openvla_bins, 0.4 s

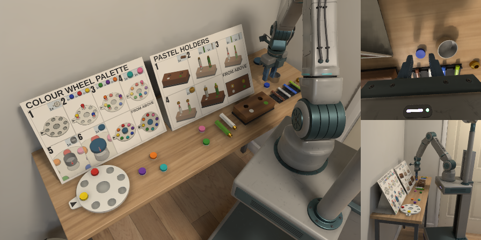R 387 -192 1305, 0 68 73, 84 -40 37, 33. Base. Camera 893, 0 -67 -74

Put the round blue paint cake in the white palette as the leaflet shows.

128 130 130 128 128 128 77 128 128 128
